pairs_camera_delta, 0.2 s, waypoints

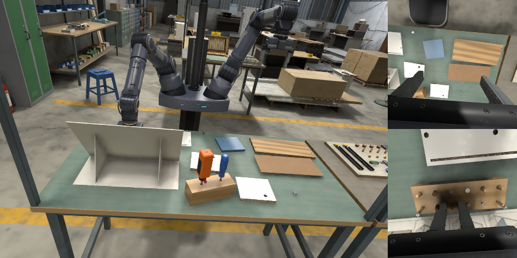R -305 80 1079, -11 86 49, 99 8 8, 22. L 377 -309 1065, -11 86 49, 99 8 8, 110. Base. Camera 682, 11 -86 -49

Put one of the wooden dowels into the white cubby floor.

R: position x=+0 y=+0 z=+0 grip=-22 | L: position x=+0 y=+0 z=+0 | base forward=+0 left=+0 turn_left=+0.0
